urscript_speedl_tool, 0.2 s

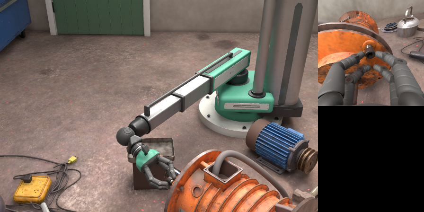R 25 919 1016, 65 32 -69, -76 25 -60, 22, tips 18 -21 147, 18 16 147, -18 13 146, -18 -8 145. Camera 1184, 0 51 86, 100 1 0

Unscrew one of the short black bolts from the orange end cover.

speedl(in_tool([0.000, 0.000, 0.000, 0.00, 0.00, 0.00]), a=5)
rq_move(247)
set_thumb([0.000, 0.074, -0.030])
set_index([0.000, -0.103, -0.039])
set_middle([0.000, -0.077, -0.040])
set_ring([0.000, 0.079, -0.043])
